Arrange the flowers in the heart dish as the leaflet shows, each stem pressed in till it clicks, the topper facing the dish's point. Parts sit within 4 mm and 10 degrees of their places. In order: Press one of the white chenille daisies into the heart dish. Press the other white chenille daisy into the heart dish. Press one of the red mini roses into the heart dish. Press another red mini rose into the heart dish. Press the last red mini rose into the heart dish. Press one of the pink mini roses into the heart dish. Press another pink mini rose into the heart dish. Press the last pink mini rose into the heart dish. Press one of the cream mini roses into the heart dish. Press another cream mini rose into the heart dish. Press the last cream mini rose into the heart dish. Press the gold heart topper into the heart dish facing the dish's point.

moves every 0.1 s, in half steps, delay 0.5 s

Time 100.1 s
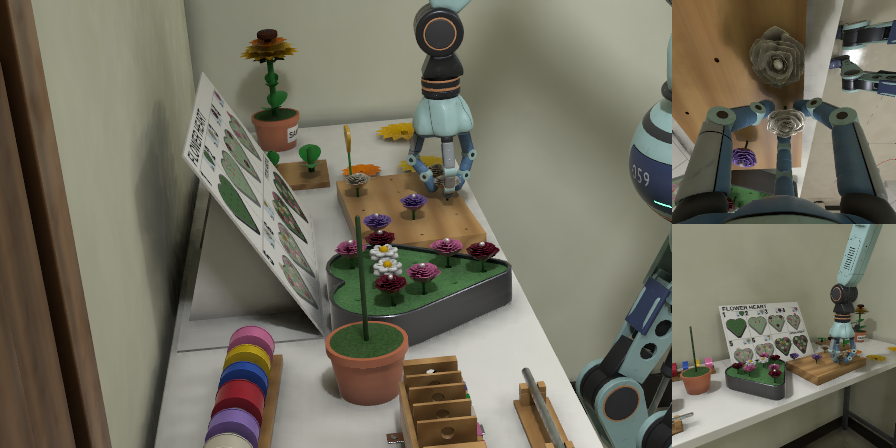C522 R529651661500600500590500456026t500479646i518510646m482511645e570511662

R466458418500486498500t500498501i502501501m499501501
R458484404500482498500m498501501
R456496400500480500500t500498501i503501501m498501501
R456500398500480500500i502501501m498501501
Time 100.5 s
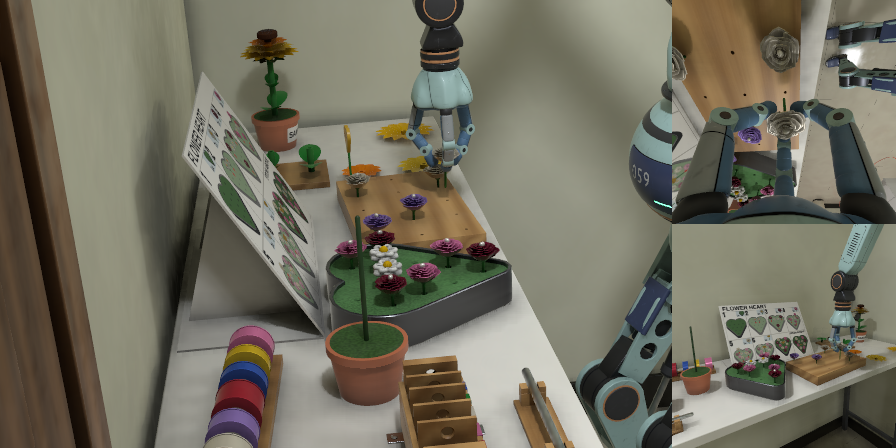C522 R528638660499600500590500457020t500482645i515509645m484509645e579504662

R458500400498480500500m498501501
R458502398498478500500t500499500
R456500398498478500500i501501500
R456500398498478502500
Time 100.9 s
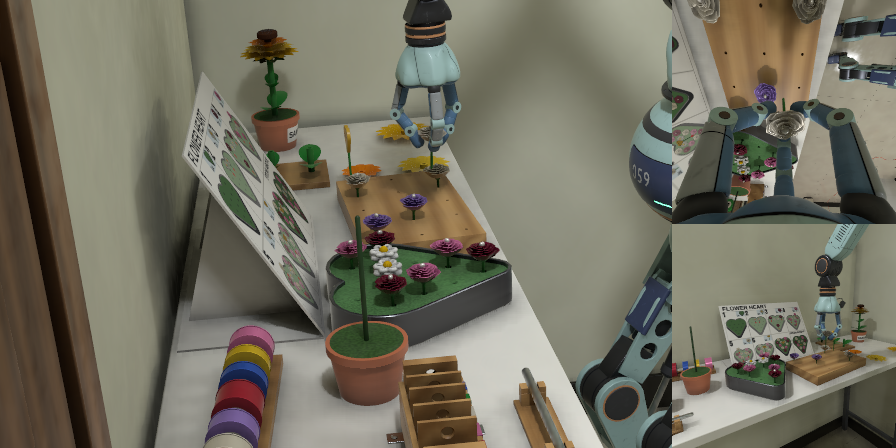C522 R522627644500600500594500466020t500481646i515509645m485509645e582502657

R458500398498480502500
R458502398498480500500m499501500
R456502400498482500500
R456502400498484502500
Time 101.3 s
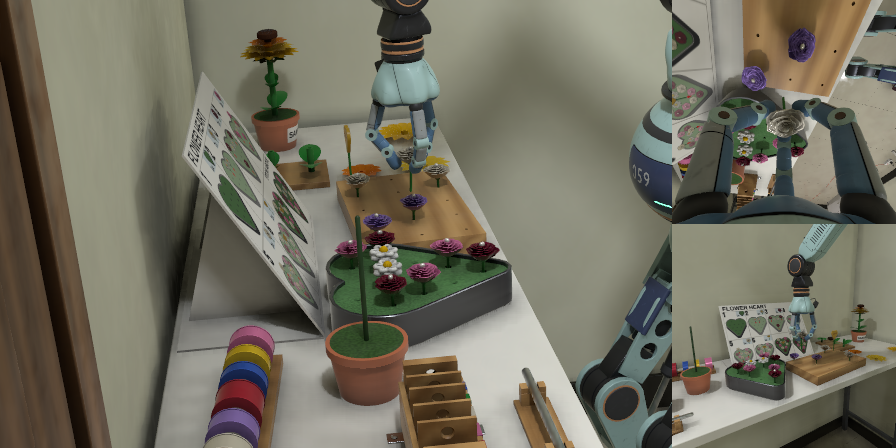C522 R512627622500600501598500481023t500480646i517509646m483510646e575510647

R458504398498486502500
R462514406
R464526418m500499500
R476534448
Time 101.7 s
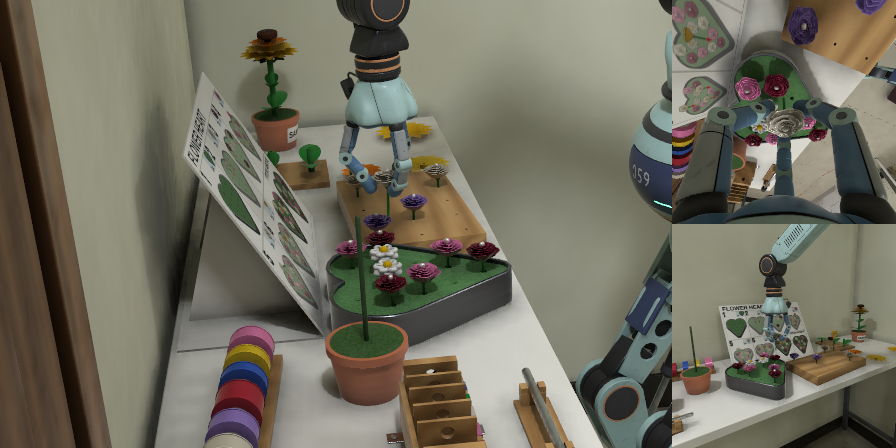C522 R503627599501600501600500497024t500479646i517510646m483510646e569521636

R488534478m501499500
R496524494
R500514498
hold
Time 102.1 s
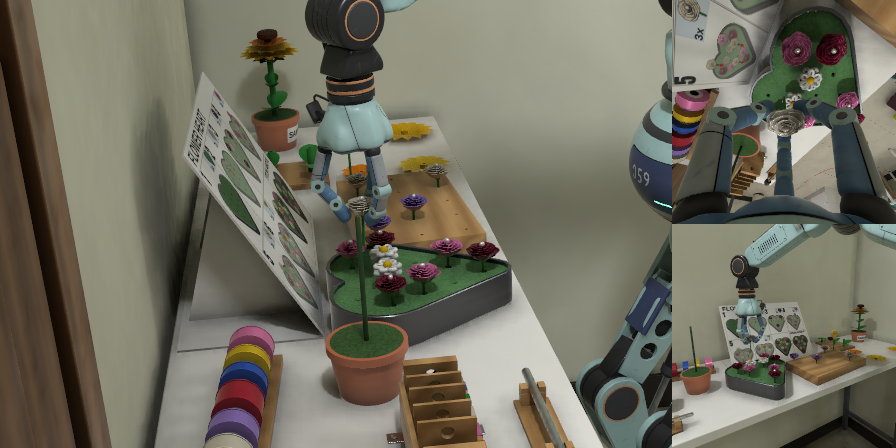C522 R495628577500600500600500506025t500479646i518510646m482511646e563538624

R500502500m500501500
hold
hold
R504504498m499500500
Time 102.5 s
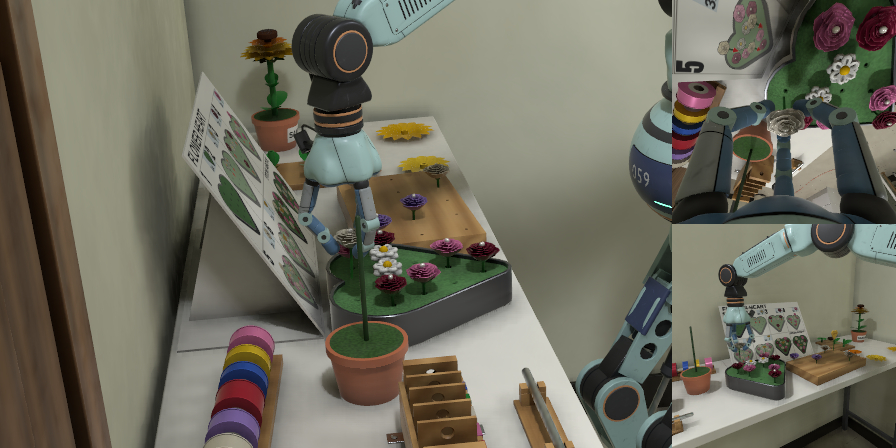C522 R491635570500600500600500506025t500479646i518510646m483510646e560550619

R508512498
R506518498
R502522500
R500526500
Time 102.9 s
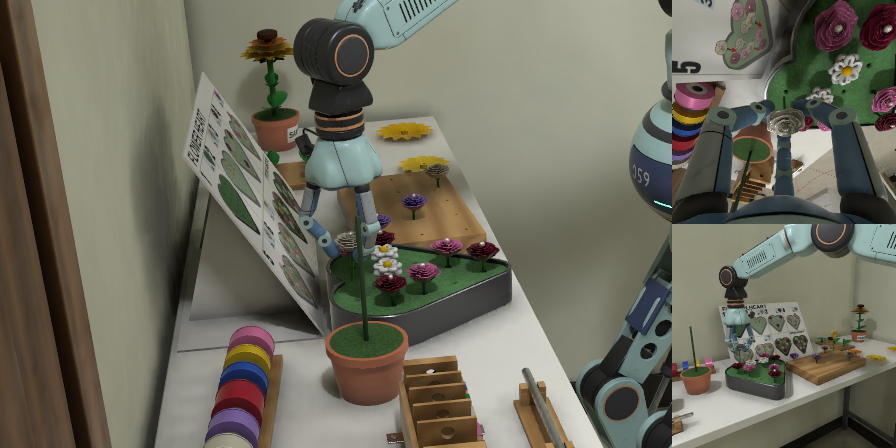C522 R491636570500600500600500506025t500479646i518510646m483510646e560550619

R500528500
R498526502
R496520502
R496512502
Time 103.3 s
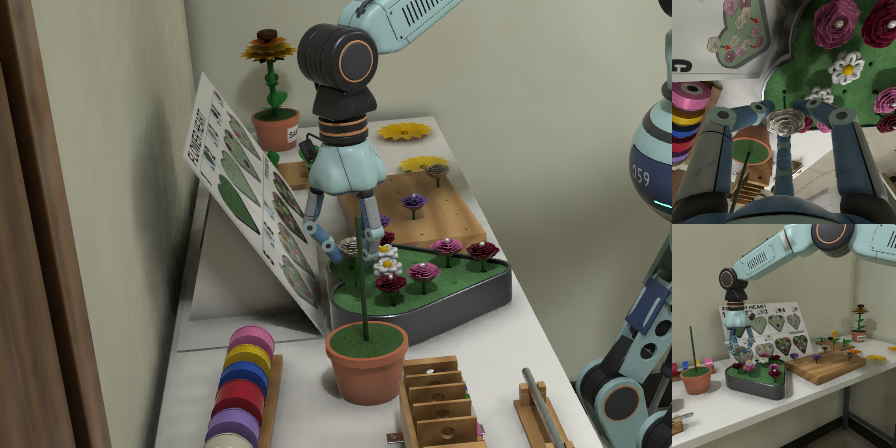C522 R492638570500600500600500506025t500479646i518510646m482510646e560550619

hold
hold
hold
R500494500t500498501i502501501m498501500
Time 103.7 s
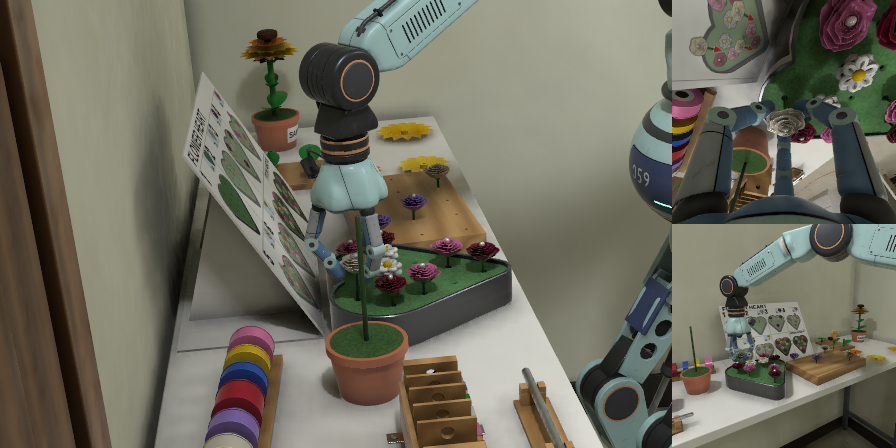C522 R492644570500600500600500506025t500479646i518510646m482510646e559553619

R500488500t500489501i509505501m491505501
R502482500494500508500t500480501i517510501m483510501
R504476502488500516500t500480500i518510500m482510500
R504468500482500522500
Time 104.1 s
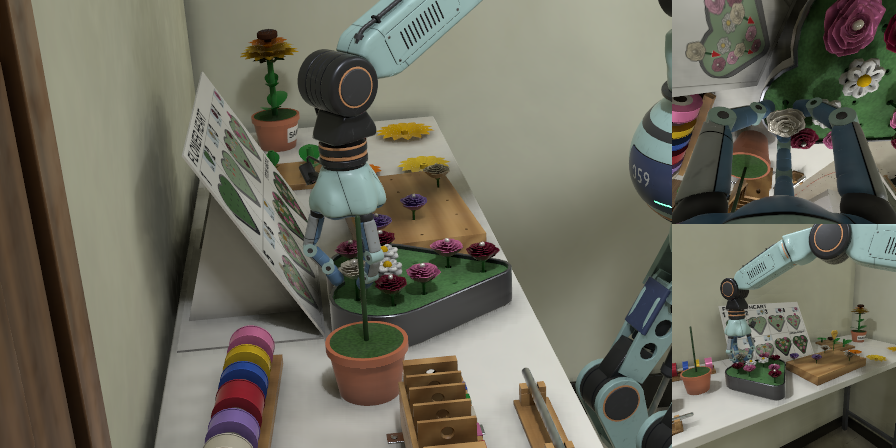C522 R492645570500600500600500506025t500479646i518510646m482510646e559554619

R502468498480500526500
R502474496478500528500i503502500
R500480492476500530500m499501500
R498486490476500530500
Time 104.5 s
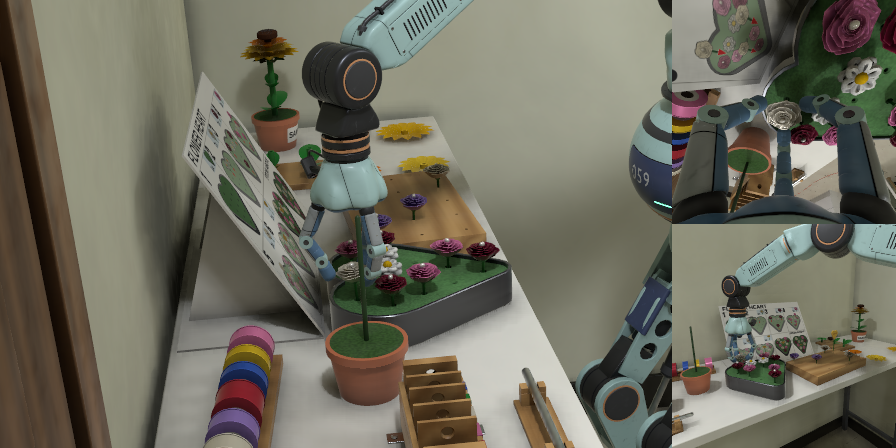C522 R492643570496600497600504506050t500466647i528516647m472516647e560550620

R498490490478500530500
R500492490478500530500
R500494492476500530500
R498494492478502530500
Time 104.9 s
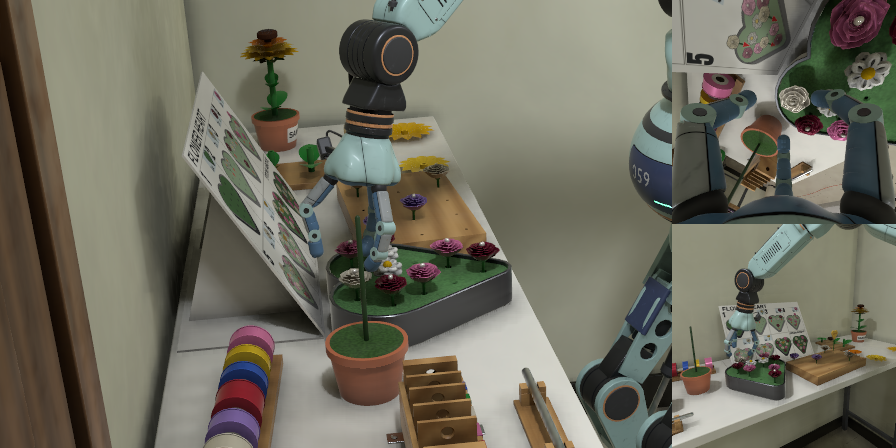C522 R492636569476595481597525504071t500457647i537521647m462521647e566533625

R498498490478502528500
R502504490478500528500
R504512496480500526500
R502522502488502518500
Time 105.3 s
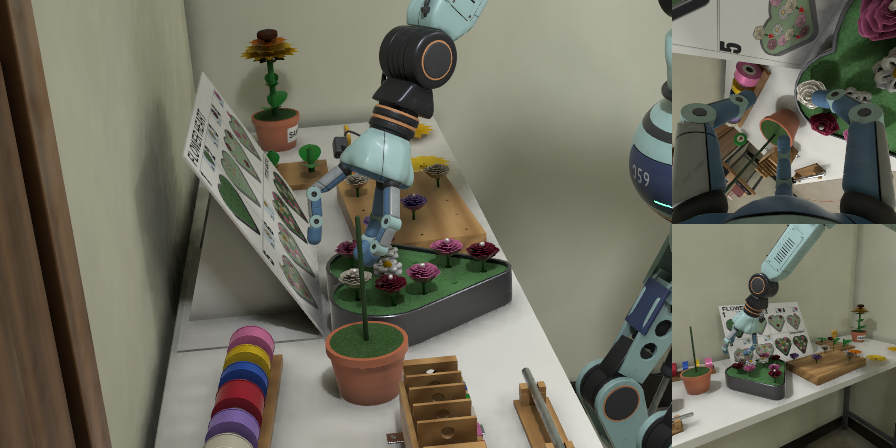C522 R491634566457583465589546498071t500457647i538522647m462522647e570525628

R500532504
R500536504
R500536506i506508502
R500528504i509512503
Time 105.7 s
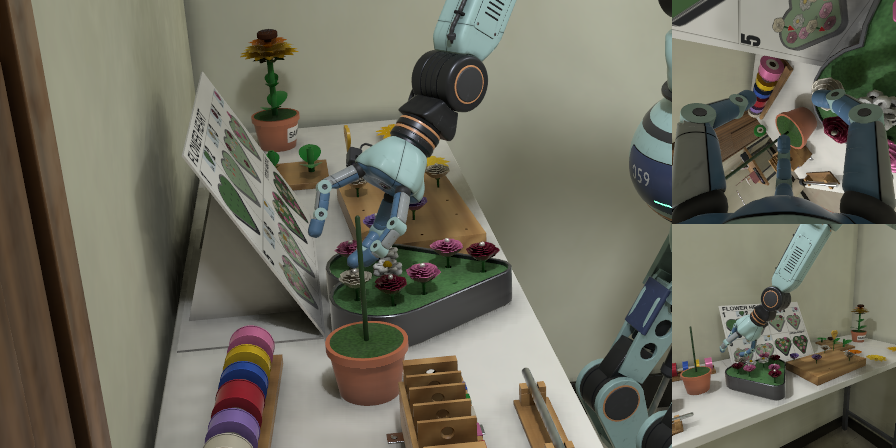C522 R491633564441566453577562489071t500457647i538522647m462522647e571524628

Ri513517504
Ri516522505
Ri518525505
R502514496498500498500i519528504
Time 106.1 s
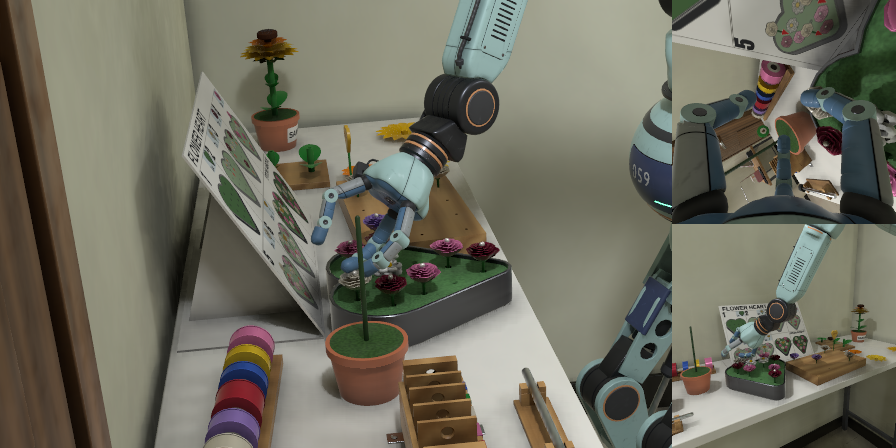C522 R491638565436560452573566486064t500457647i531509644m462522647e569527626

R502516496i520530503
R502514498i521532502
R502498498i522534502
R502476500i523536501
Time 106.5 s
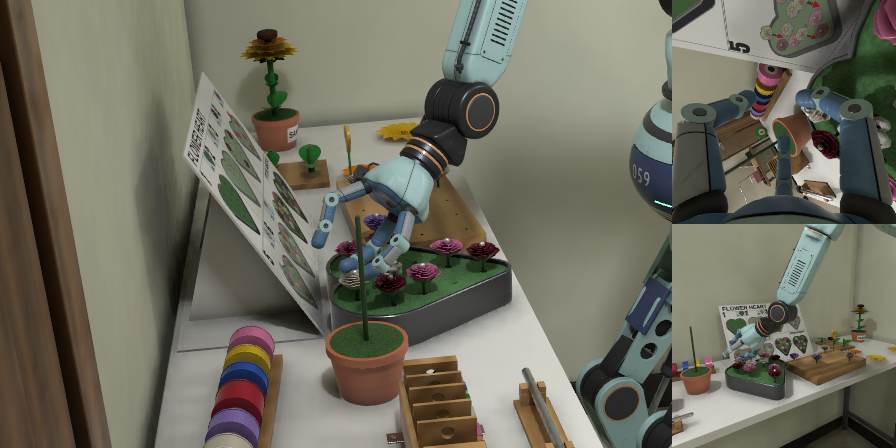C522 R491639566436560452573567486063t500457647i531506643m462522647e568528626

R512458522500502494500i521534499
R520448548502506494500i514529497
R524460572506508490500i500509499
R528482590512510484500i487485501
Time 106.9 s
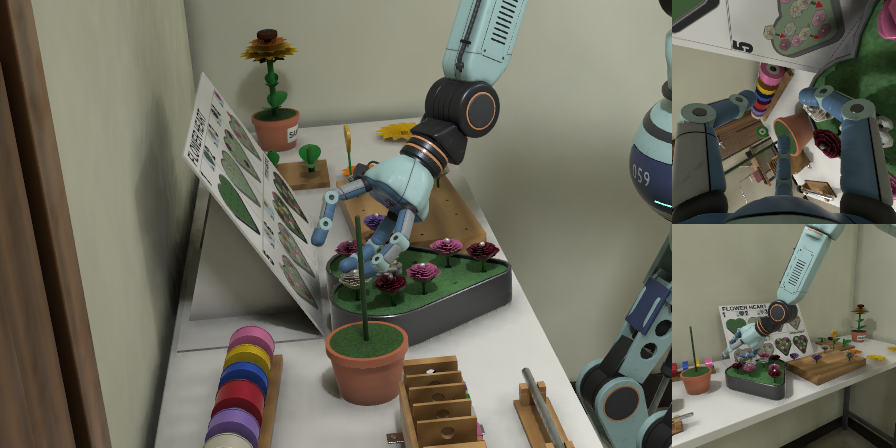C522 R491638566436560452573567487065t500457647i534509644m462522647e568528626

R530494598514510482500i483480502
R532498600516510480500i488482500
R532500598516512478500
R530498598516514476500
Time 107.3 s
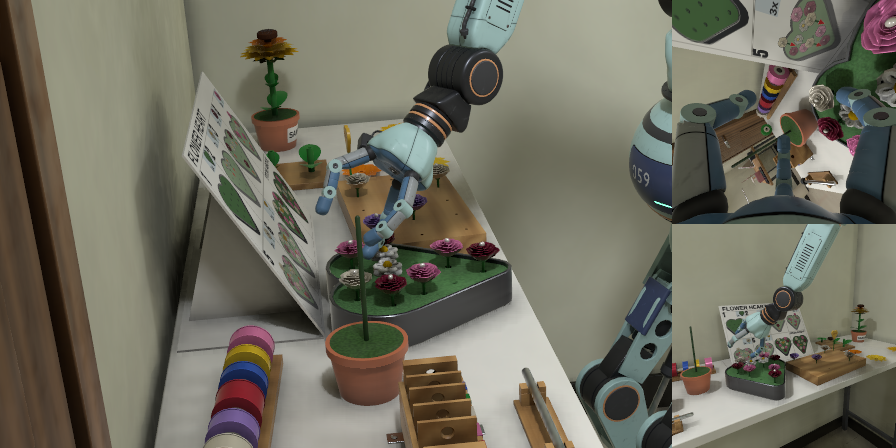C522 R493629570436561453574566486088t500457647i554542646m462522647e573520631

R530498600516514474500i499498500
R530498600516512472500
R530500602514514472500
R530500604514516472500
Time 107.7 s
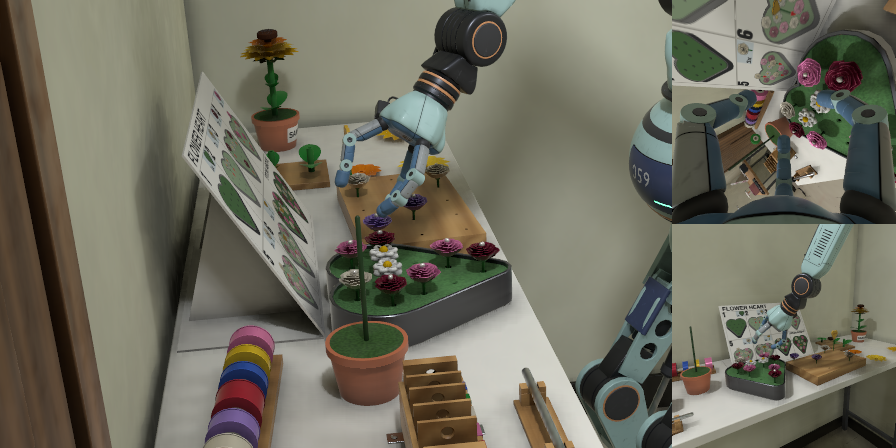C522 R500627594442574466581557486073t500457647i539525647m462522647e578510640

R530500604512516470500
R528498604510518470500
R528498600508518472500
R530498600508518472500
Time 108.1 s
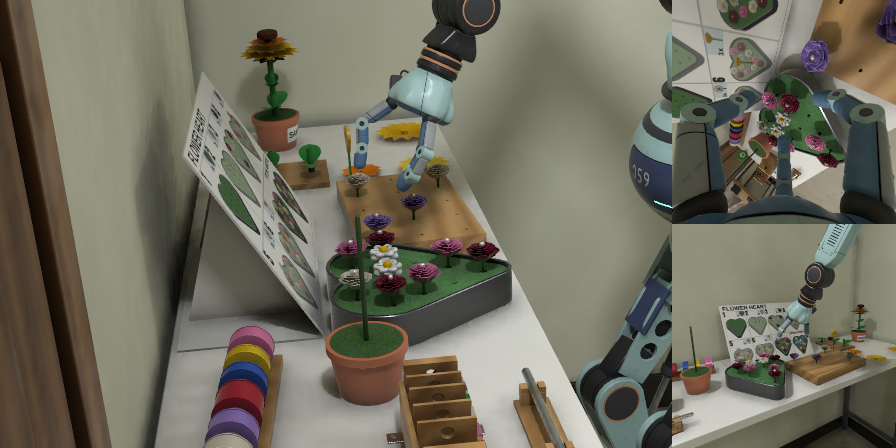C522 R507627615454587480589543483071t500457647i538522646m462522647e583503648

R530500600506520472500
R528500600506522474500
R530506600504524474500
R530514598502524476500
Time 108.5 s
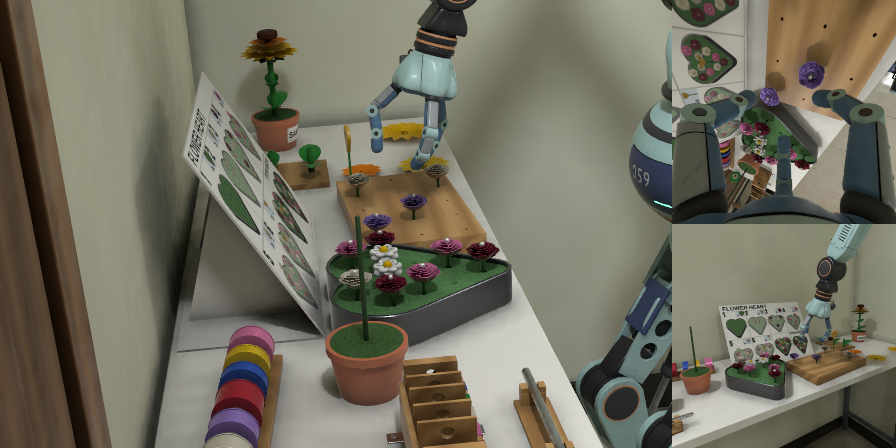C522 R514627638471595491593526474071t500457647i538522646m462522647e586500656

R524532580502520484500
R516550560504514490500
R510550534504508494500
R504538514
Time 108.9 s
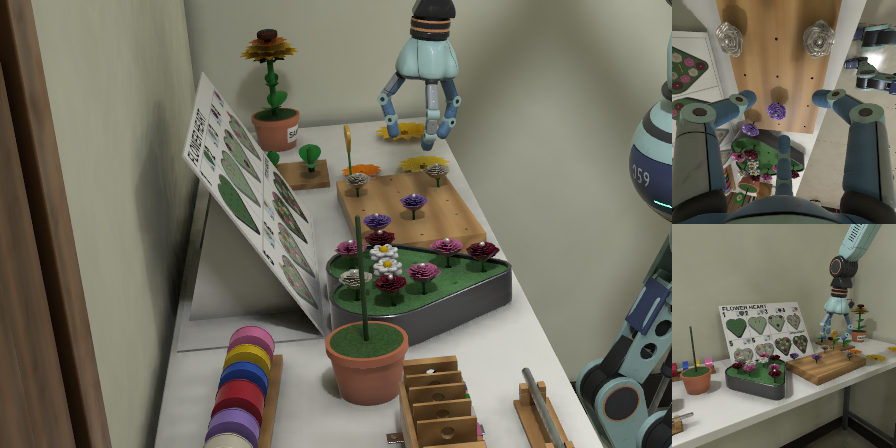C522 R521628660489599497591509461071t500457647i538522646m462522647e586499663

R502524502
R500514500
R500508500
hold
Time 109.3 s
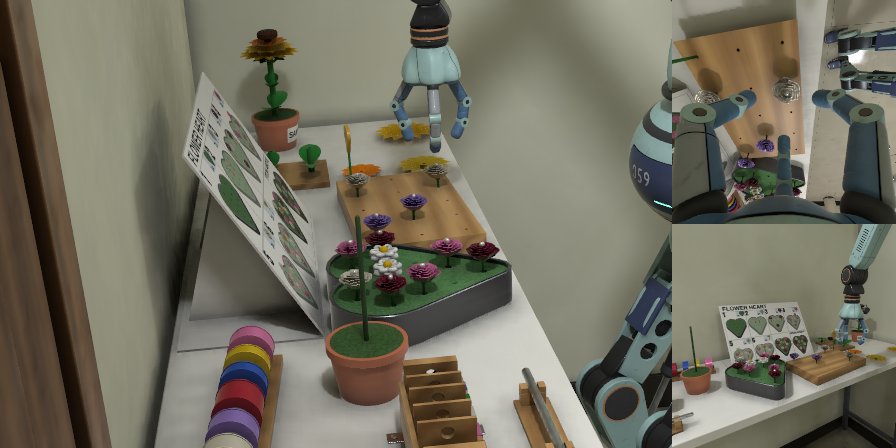C522 R526636676499600499586500449071t500457647i538522646m462522647e580503669

hold
R500528500t500505500i496498500m504498500
R502554500t500512500i490494500m510494500
R502552500t500512500i490494500m510494500
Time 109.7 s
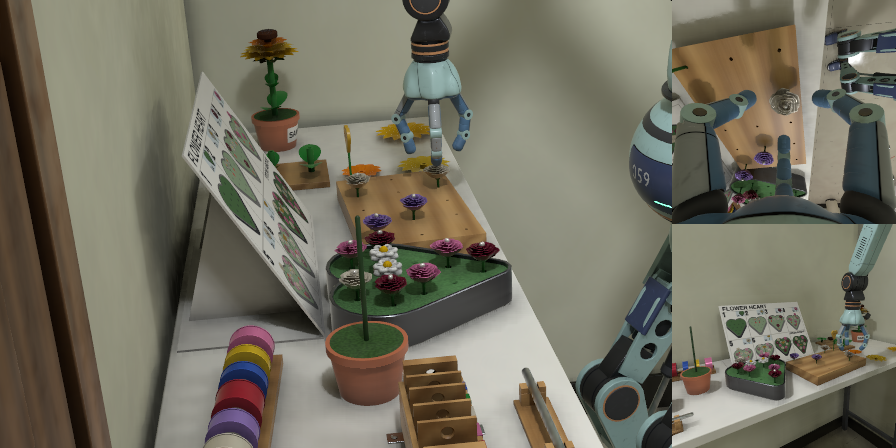C522 R526641676500600500586500448071t500457647i538522646m462522647e576506670

R500534500t500512500i490494500m511494500
R500518500t500512500i490494500m511494500
R500508500t500505500i491495500m509495500
R500502500t500505500i496498500m505497500
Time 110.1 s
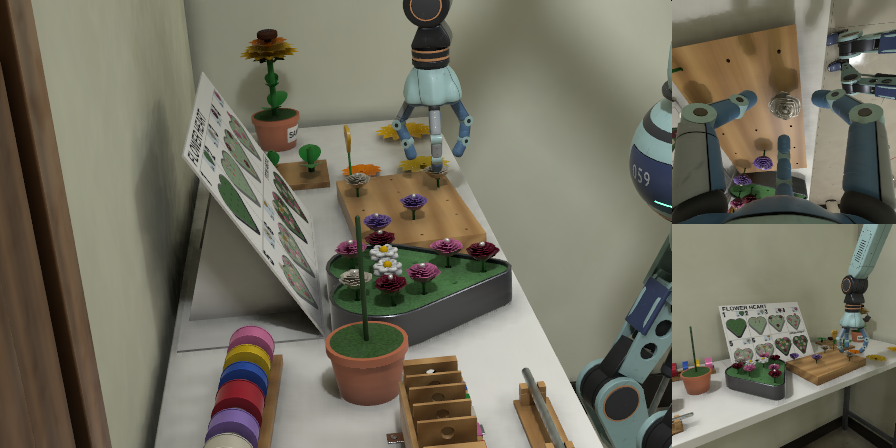C522 R526645676500600500586500449068t500459647i537521646m464521647e574507670

Rt500501500i498499500m501499500
Rt500505498i496498498m504498498
Rt500501500i498499500m501499500
Rt500503499i496498499m504498499
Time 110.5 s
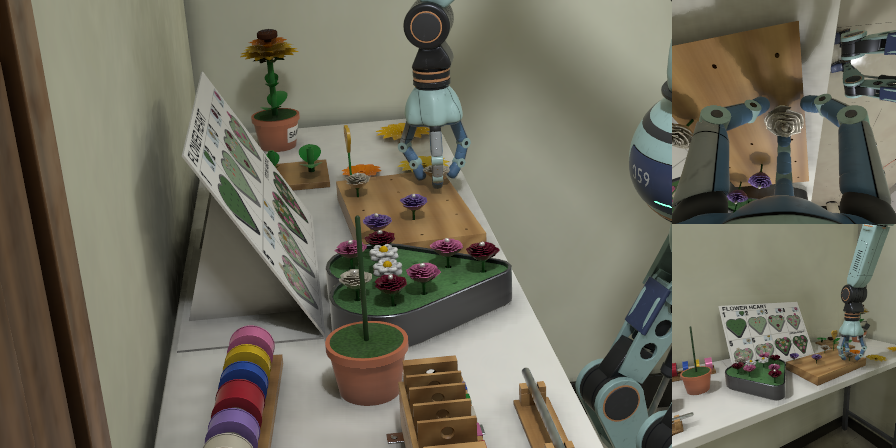C522 R526652676500600500586500448038t500475647i524514647m477514647e568512670

R500490500t500505498i494496497m507496497
R500476500t500499500i501500500m499500500
R500458500t500498501i502501501
R500444498
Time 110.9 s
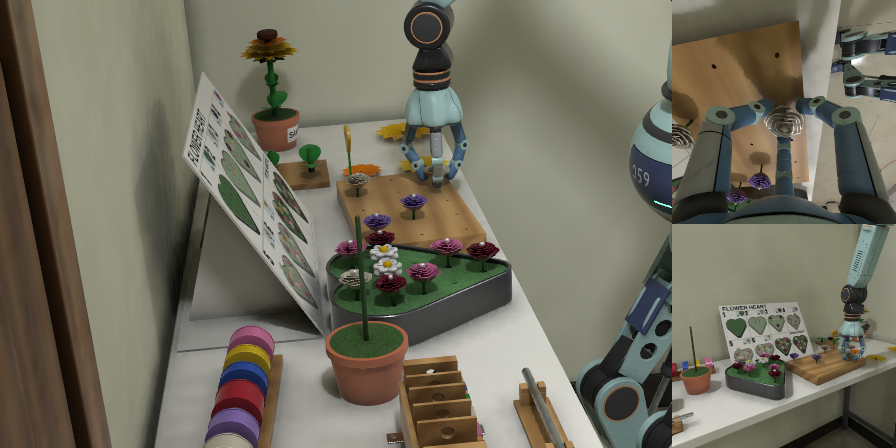C522 R526652676500600500586500449028t500478646i520511646m481511646e568512670

R500424492500496498500
R496414478500492498500t500501499i498499499m503499499
R490430450500486500500t500505498i493496497m507496497
R486454420500480500500t500507497i492495496m509495496
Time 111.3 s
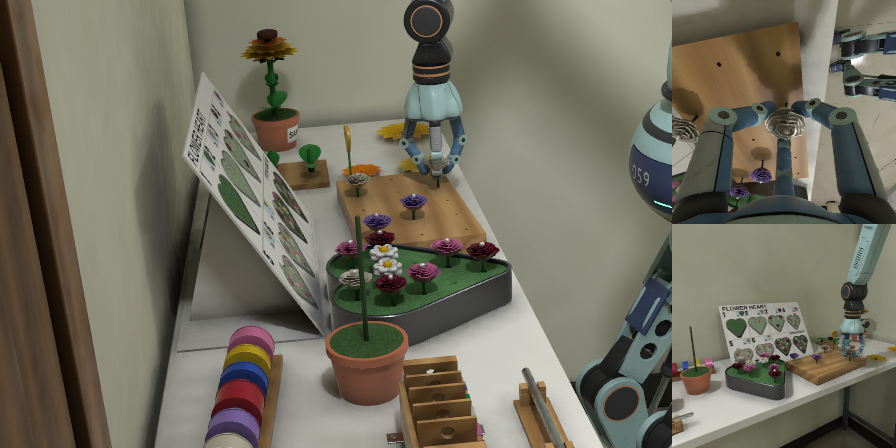C522 R526648676499600500586500449022t500480645i517509645m484509645e570511670

R482478404500476498500i493496497
R480494398500474498500t500503499i497498499m503498499
R480500396498472500500t500499501i501501501m499501501
R480500396498472500500t500497502i503502502m496502502
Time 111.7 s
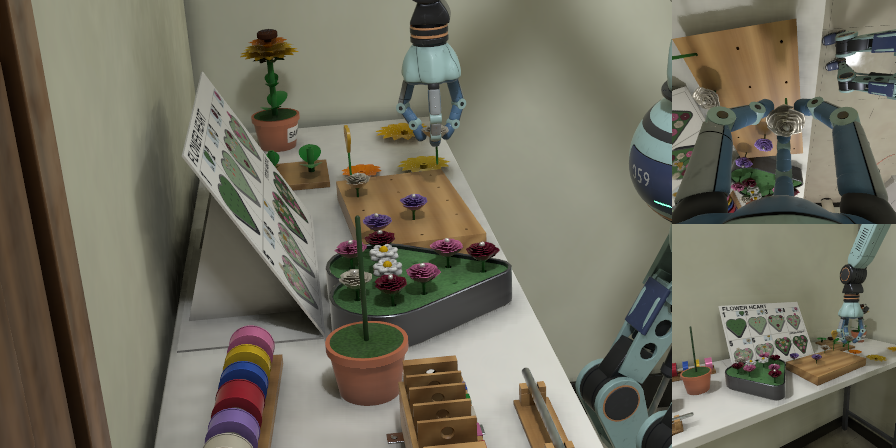C522 R525631673499600500588501452026t500479646i518510646m482510646e580502668

R480500396498472500500t500496502i504502502m496503502
R480500396498472500500i503502502m496503502
R480500396498474500500t500498501i503502502m497502502
R480500396498476500500
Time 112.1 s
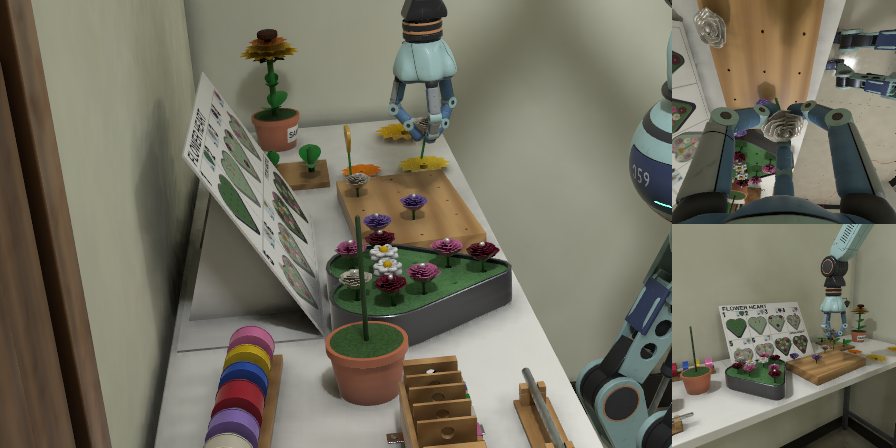C522 R522627652500600501595500469011t500485643i511506643m489506642e583502661

R480502396498478500500t500499501i502501501m498501501
R480506398498480500500t500499500
R482516406i501501500
R486528422t500499500
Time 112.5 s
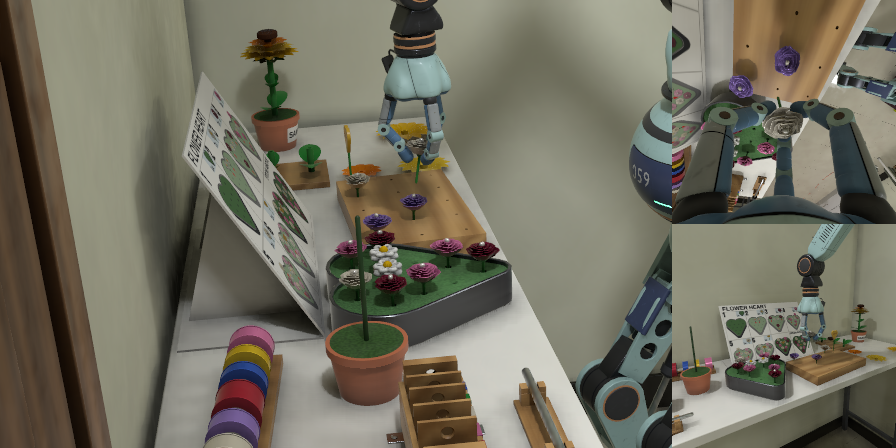C522 R518627628500600501600500490020t500481646i515508645m485509645e579505651

R490534452
R496532480m499500500
R500524496i501500500
R500512500
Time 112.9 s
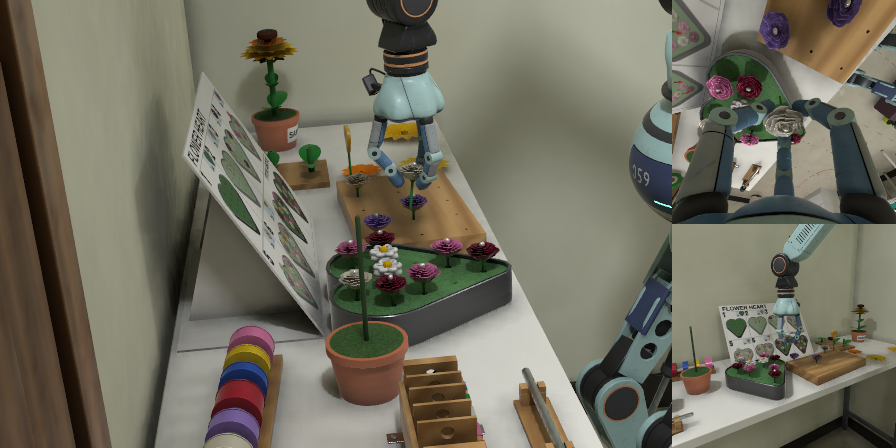C522 R513628606500600501600500506023t500480646i517510646m483510646e575512641

R500506500
hold
hold
hold
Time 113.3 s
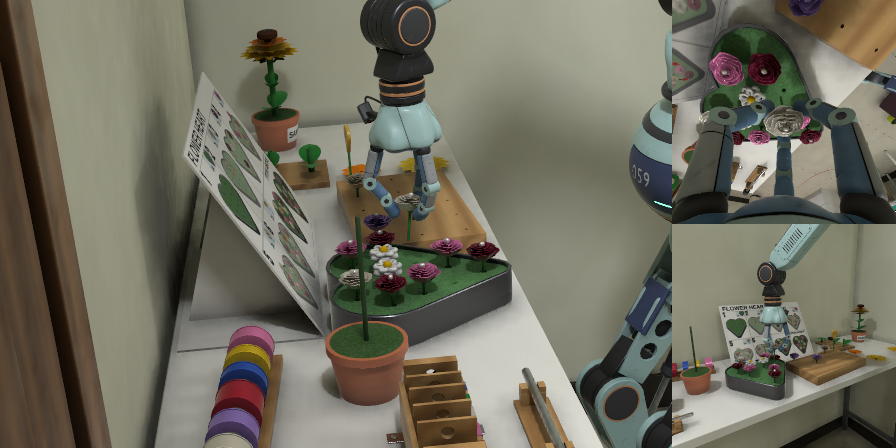C522 R512635597500600500600500506025t500479646i517510646m483510646e571519634

R506504500
R510510500
R508516500
R504522500
R502528500
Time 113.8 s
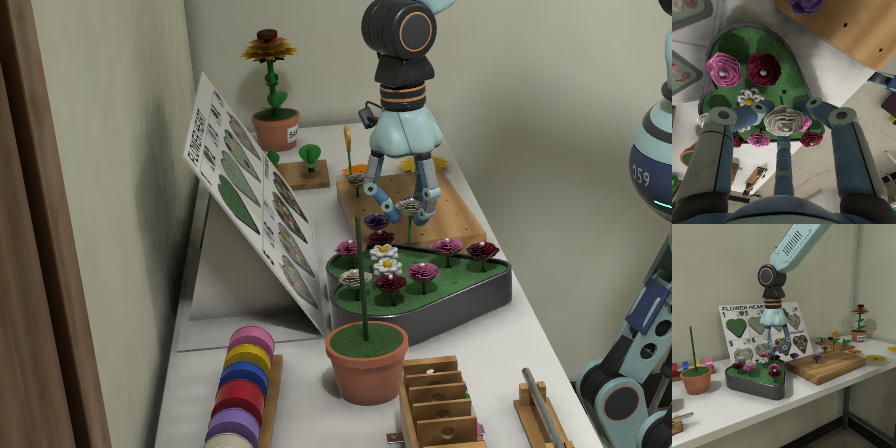C522 R512636597500600500600500506025t500479646i518510646m482510646e571520634

R500528500
R494524500
R490520500
R492512500
